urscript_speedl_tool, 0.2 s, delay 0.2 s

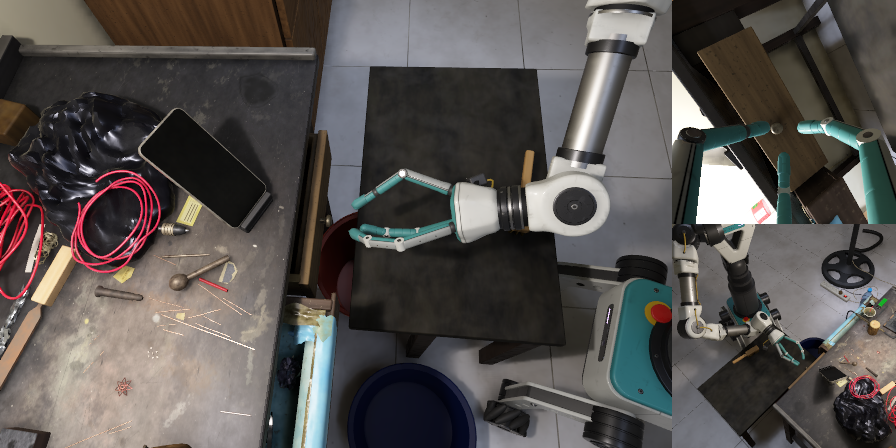R -11 624 271, -94 34 9, 9 47 -88, 39, tips 0 -26 199, 22 12 200, -22 13 200. Camera 771, -7 92 39, 100 8 0

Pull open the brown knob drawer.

speedl(in_tool([-0.012, -0.009, 0.058, 0.00, 0.00, 0.00]), a=5)
rq_move(220)
set_thumb([0.000, 0.016, 0.000])
set_index([-0.014, -0.006, -0.003])
set_middle([0.014, -0.012, -0.003])
